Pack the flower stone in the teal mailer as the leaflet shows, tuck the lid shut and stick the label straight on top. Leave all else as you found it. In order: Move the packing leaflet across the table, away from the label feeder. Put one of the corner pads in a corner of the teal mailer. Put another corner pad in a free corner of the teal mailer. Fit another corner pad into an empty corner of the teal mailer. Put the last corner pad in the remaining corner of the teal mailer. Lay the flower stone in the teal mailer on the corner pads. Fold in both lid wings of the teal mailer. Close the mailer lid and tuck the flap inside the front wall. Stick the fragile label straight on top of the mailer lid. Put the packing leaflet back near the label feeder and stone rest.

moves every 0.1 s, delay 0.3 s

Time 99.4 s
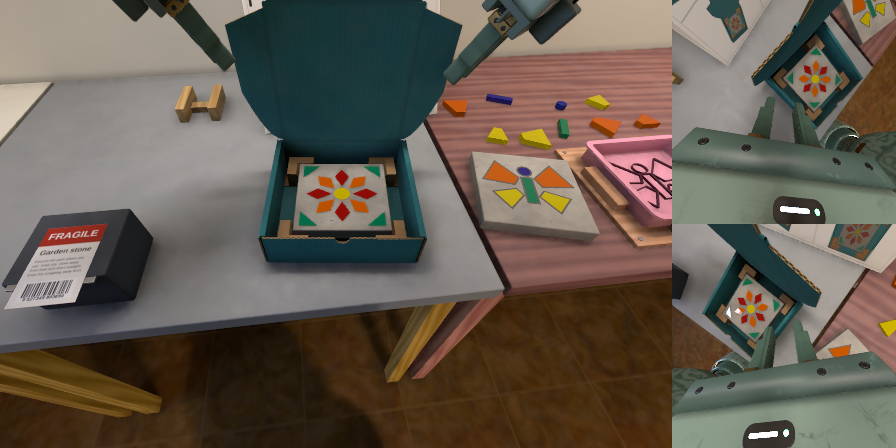C552 R540550351457589519562513578026e608518286 L465546354545589511550486414026e397519291 E500552

R508484518497484500500 L501496530500506500500
R503490525498489500500 L501501520
R499498528500494500500 L500501507
R497501518
R499501507
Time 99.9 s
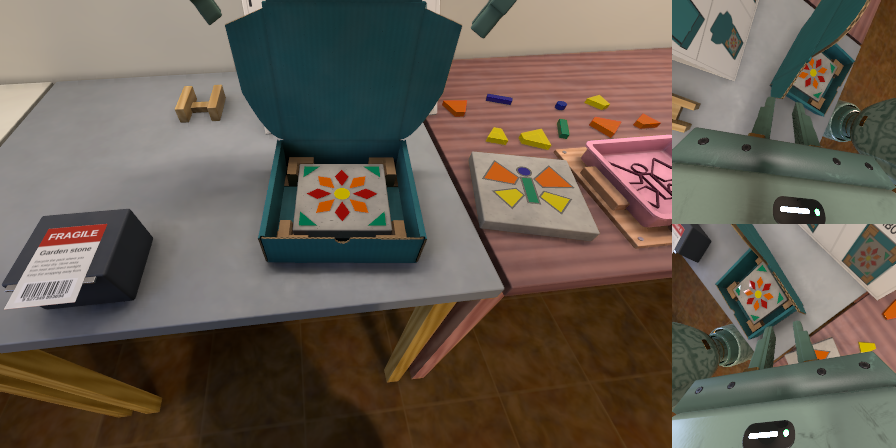C552 R545540360453588498533519592026e589510294 L463540366547588496529481406026e421511300 E500552

hold
L501500499
hold
hold
R500499499
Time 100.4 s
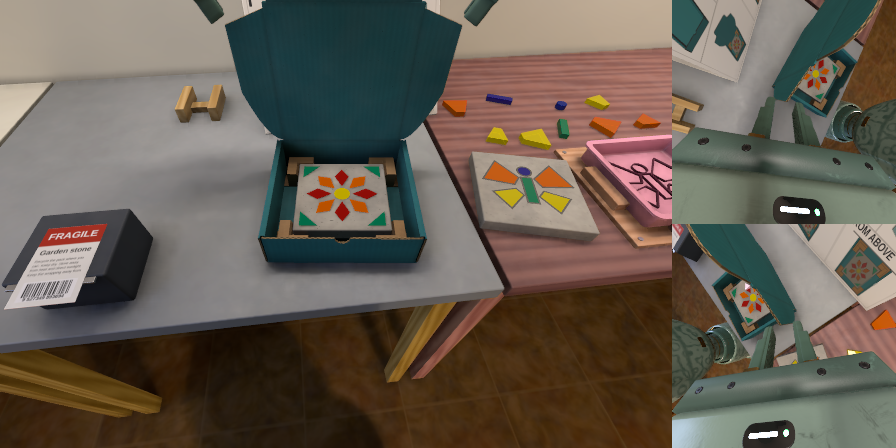C552 R545540366453588498531519593026e580511298 L462540367546589497529482406026e422511300 E500552

hold
L501499499
hold
L500499499
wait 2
R492511498500503499500 L508511498500498501500
R485522496499506498500 L515523498499496501500
R485521495499510499500 L515523497499492501500
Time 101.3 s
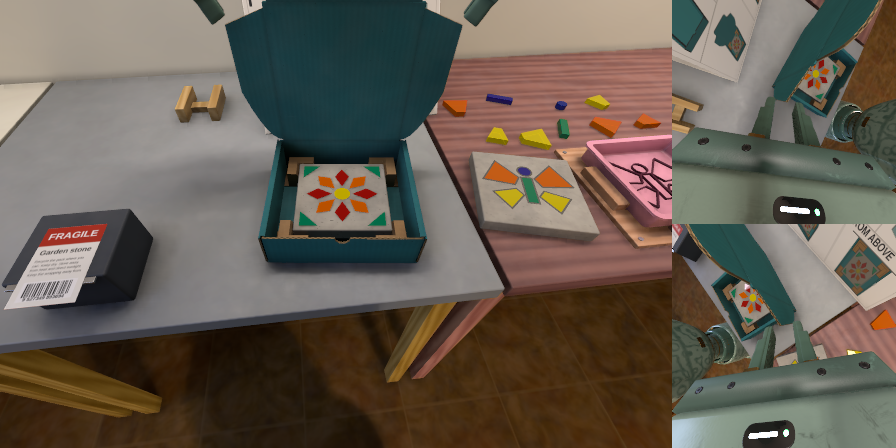C552 R545540366454589498531519593026e580511298 L463540366546589497529482406026e422511300 E500552

R489515495500513499500 L511516495499488501500
R494506492500516499500 L506507492500484500500
R498501492500518500497 L502501492500482500497
R500499492500518500500 L500499493500481500500
R500499492500518500497 L500499492500481500497
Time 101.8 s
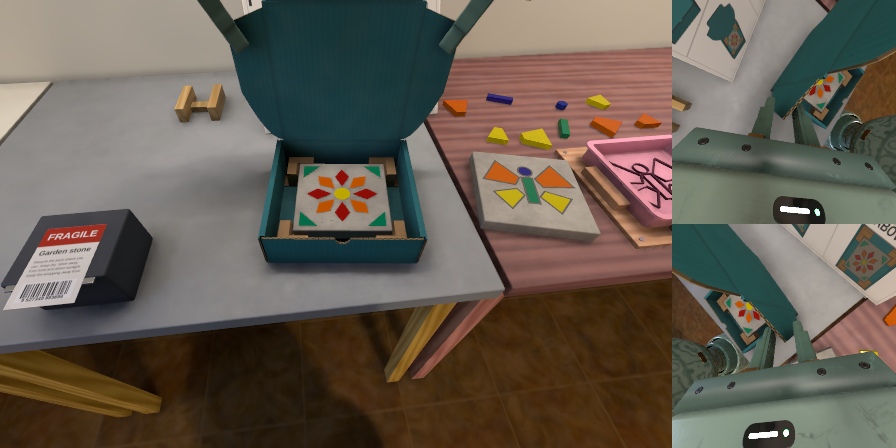C552 R538549364457590505547518586026e591515295 L469550365544590502543481412026e412517299 E500552

R499499492500519500497 L501500492499482501500
R498499492499519499500 L501500492499482501497
R497499492499518499497 L502499492500481501500
R497499492500518499500 L503499493500481501500
R496499492500519499497 L504499492500481500497
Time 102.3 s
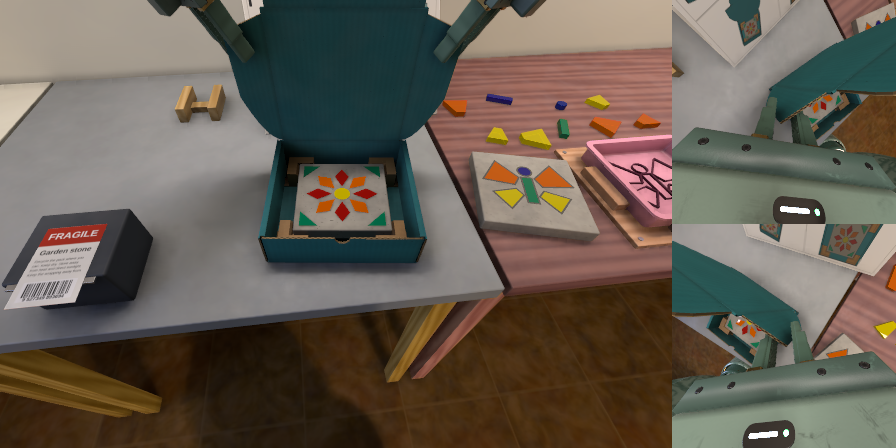C552 R538550360462590520574517564021e600515291 L469550361539590517571482432021e404518295 E500552

R496499492499519499500e501491496 L504499491500481500500
R495500492500518499497 L505500492500481501497
R494500492500518499500 L506500492499481502500
R494500492499519499497 L507500492499481501497
R493500492500519499500 L507500492500481502497
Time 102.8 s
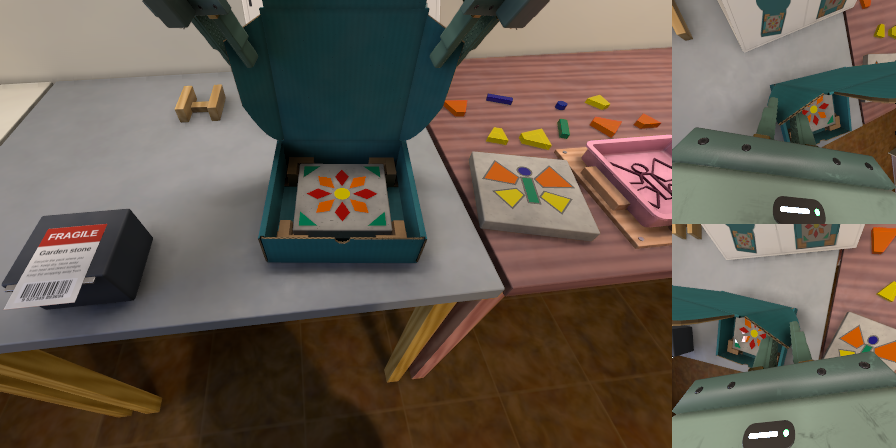C552 R536550356472591531591516538018e601512288 L470550357531591529589483458019e401516293 E500552

R489501491502516496497 L509501491501482504497
R486502490503513492500 L513501489502484507500
R484503488505509490500 L514503487505486509497
R487503489505505492500 L512503488506491507500
R494501494502502496500 L506501493503497503497
